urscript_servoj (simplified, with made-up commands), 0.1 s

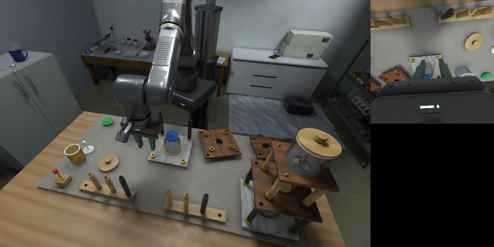R joints -27 46 69 0 69 5, 595 204 205, -6 -3 -100, 38 -92 0, 34. Torso joints 473. Base. Camera 837 521 655, -62 -41 -67, -57 82 2
servoj([-0.4775, 0.8071, 1.2002, 0.0023, 1.1962, 0.0841])
rq_move(175)
set_torso([0.473])
set_base([0.000, 0.000, 0.0000])

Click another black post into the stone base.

servoj([-0.4343, 0.8897, 1.0504, -0.0046, 1.2301, 0.0435])
